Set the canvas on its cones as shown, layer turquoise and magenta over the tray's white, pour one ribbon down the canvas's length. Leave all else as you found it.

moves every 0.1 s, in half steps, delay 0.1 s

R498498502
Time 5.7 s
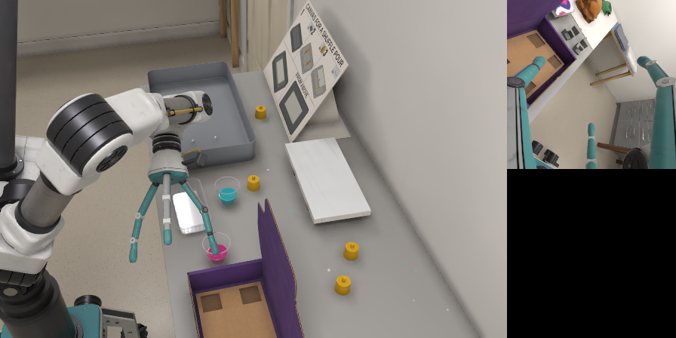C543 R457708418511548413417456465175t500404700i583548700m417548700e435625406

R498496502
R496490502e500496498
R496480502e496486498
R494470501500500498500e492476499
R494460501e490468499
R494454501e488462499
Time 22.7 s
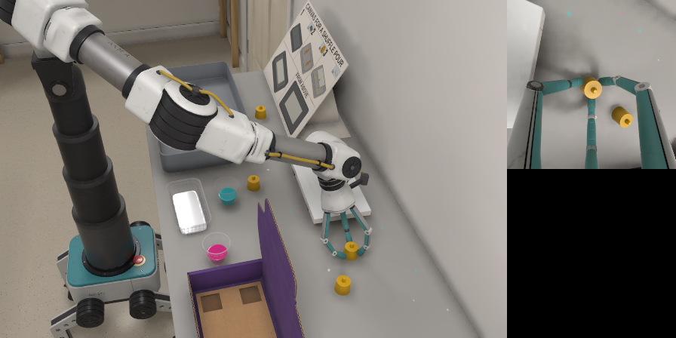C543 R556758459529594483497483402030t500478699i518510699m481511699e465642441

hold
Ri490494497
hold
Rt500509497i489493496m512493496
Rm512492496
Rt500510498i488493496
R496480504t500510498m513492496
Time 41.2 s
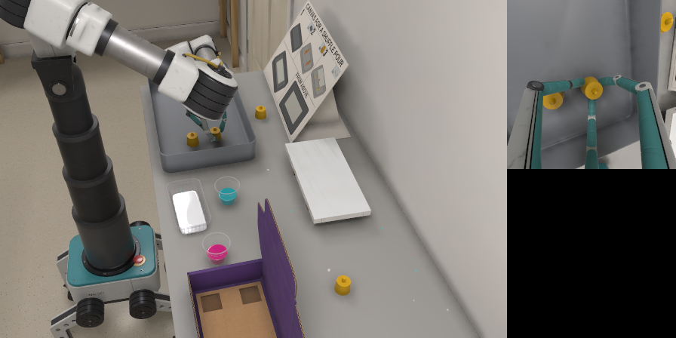C543 R466756569526596513588482455029t500480698i518510699m481512699e472656480

R498514502
R498512502
R498508502
R498498502t500509498i484491494m515491495
hold
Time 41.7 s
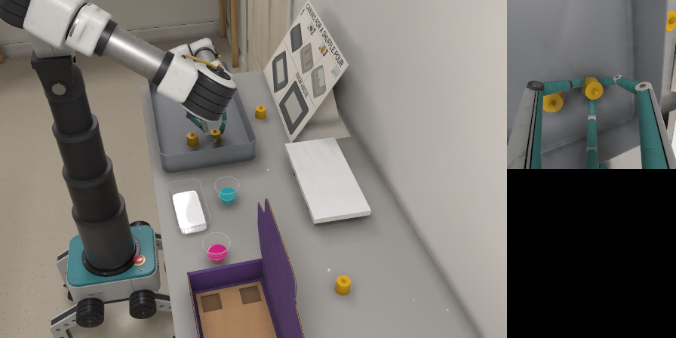C543 R466757569526595513588482455029t500481698i518511699m481512699e472656480

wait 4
Rt500506498i490495497m510494497
Rt500501500i498499500m502499500
Rt500499500i501500500m499500500
Rt500499500i501501500m499501500
Rt500498500i501501500m498501500
Rt500497500i502501500m498501500
Rt500492500i506504500m494503500
R498498500t500491500i508505500m493504500
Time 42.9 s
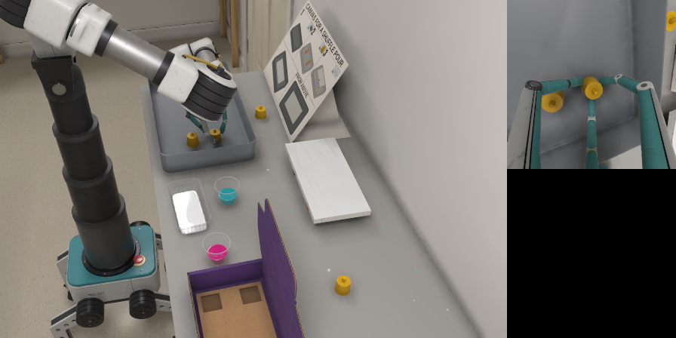C543 R466757569526596513588482455039t500474699i522512699m477514699e472656480

Rt500493500m495503500
Rm497501500
R498490502
R498468502t500499500
R496438500500502500500
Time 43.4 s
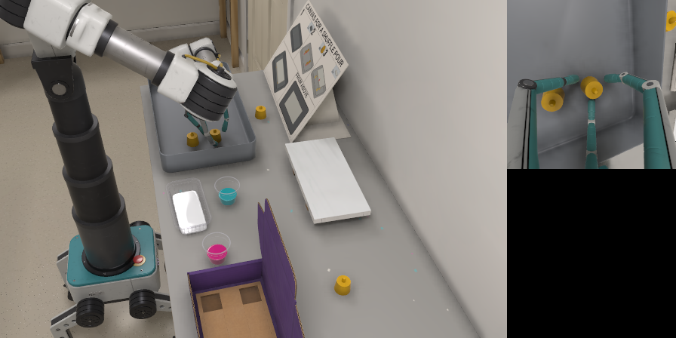C543 R466757569526596513588482456053t500468699i528516699m471517699e472656480

R494406499500504500500
R497388492500510500500i501500500
R511390471500518498500
R530406443500528498500
R551430413500534498500
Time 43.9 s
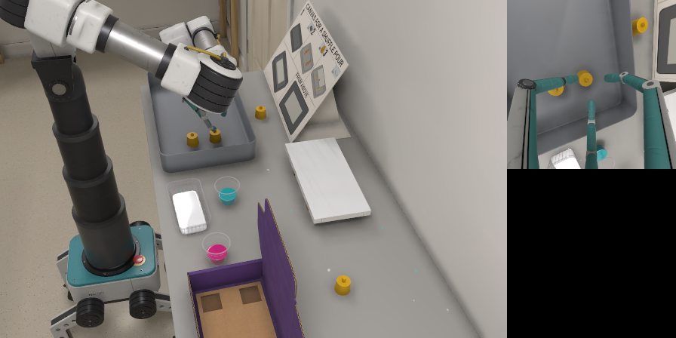C543 R467738566528595512584482449054t500467699i529516699m471517699e476648475

R564454390500536498500
R575470377500536498500
R578484369500536498500
R580490368500534498500
R580494368500532498500
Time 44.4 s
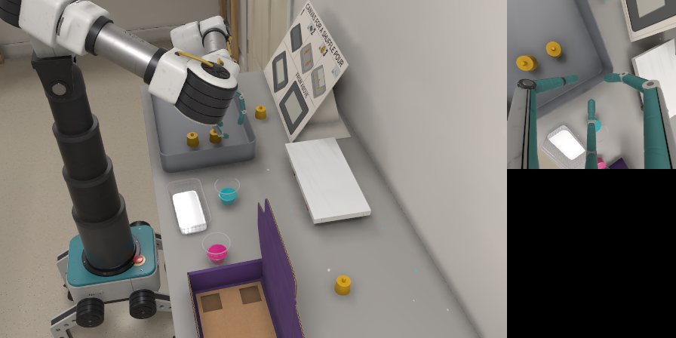C543 R480732545530595506571482432054t500467699i529516699m471517699e473641458

R580496368500532498500
R580496368500532498500
R580496368500532498500
R580496368500532498500
R580496368500532498500
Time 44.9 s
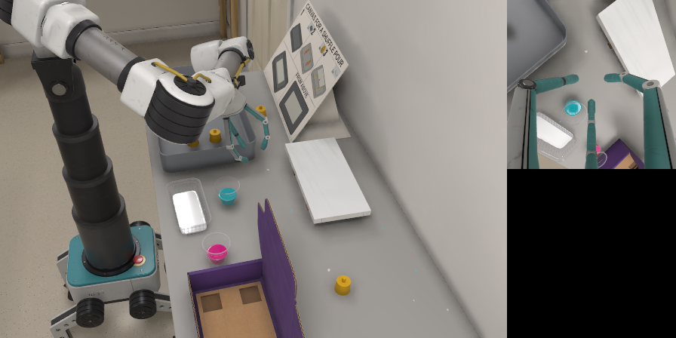C543 R495731519532595500555481419054t500467699i529516699m471517699e464635437

R580496368500532498500
R580496368500532498500e452466437
R580498368500532498500
R582500368500534498500
R580504368500534498500
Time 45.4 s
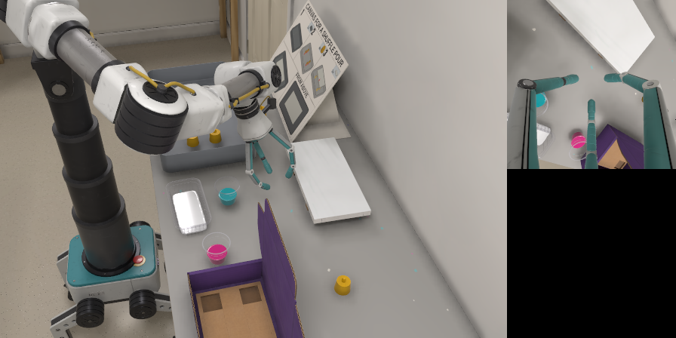C543 R512731491532595493534482408054t500467699i529516699m471517699e454628422

R580506368500534498500
R580510368500534498500
R580514368500536498500
R580516368500538496500
R580520370502540496500
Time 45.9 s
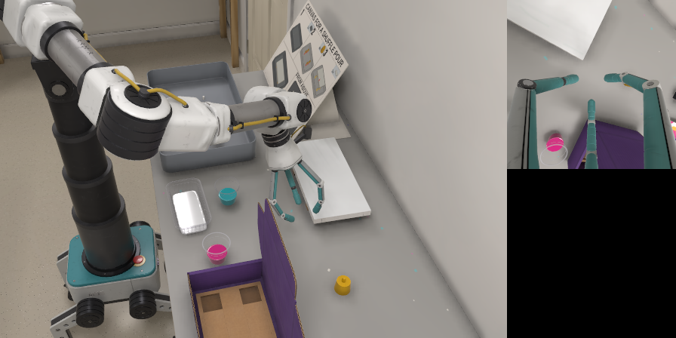C543 R528734465530594486512482402054t500467699i529516699m471517699e449627418

R580524372500538496500
R578526375500538496500e514512516
R571526385500536498500
R561522402500532496500
R544516426500524498500
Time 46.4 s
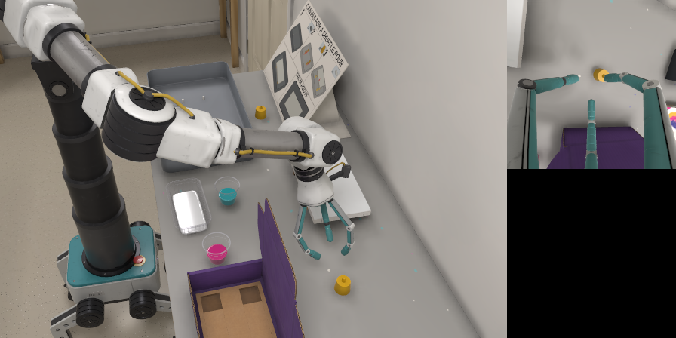C543 R542739443527594480490483402054t500467699i529516699m471517699e451629419

R525510454
hold
hold
hold
hold
